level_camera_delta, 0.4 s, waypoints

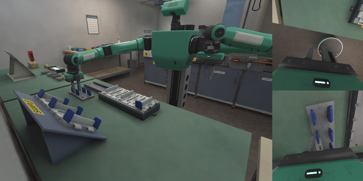R -420 358 896, 0 100 0, 66 0 75, 26. L 355 200 670, 0 100 0, -76 -1 65, 26. Base. Camera 409, 0 38 93, 100 0 0

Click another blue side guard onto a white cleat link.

R500500500500501500474 L500500500 B500500500
